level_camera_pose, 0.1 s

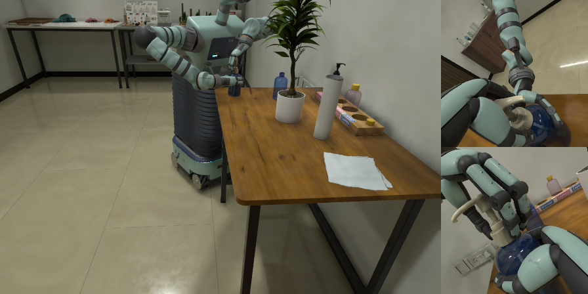R 84 378 1326, 40 21 89, 91 -1 -41, 35, tips 16 17 103, 19 68 105, 4 63 105. L 78 324 1306, 0 100 0, 61 0 80, 37, tips 13 -15 105, 19 -64 106, 5 -64 105. Base. Camera 1180, 1 49 87, 100 -2 0
R521594581540521589591499459035t500500500i500500500m500500500 L519581577500600500561500580037t500500500i500500500m500500500 B500500500

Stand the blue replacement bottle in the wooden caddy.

R521596581540521589591500459021t502542480i498477497m499485495 L520581576500600500561500580037m501500500
